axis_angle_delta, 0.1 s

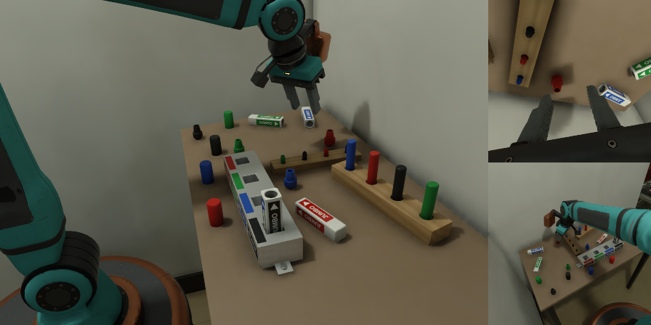R 656 -24 117, 35 15 -93, -39 92 0, 46. Camera 266 -667 402, 29 82 -49, 92 -38 -9

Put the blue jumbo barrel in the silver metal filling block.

position: 4.0 5.2 -1.2; rotation: 0.33 -0.47 0.82 24.7
